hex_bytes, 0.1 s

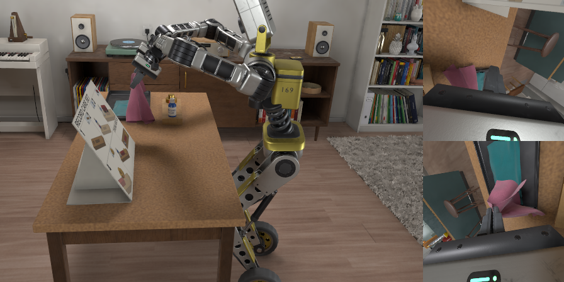R -316 486 1795, -57 82 -6, 81 58 7, 2. L -296 485 1575, -57 82 -5, -82 -57 -7, 0. Base. Camera 691, 2 42 91, 100 -5 0

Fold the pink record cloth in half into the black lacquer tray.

800800800800800800F727DF7CA8418577957D1ED5800800800
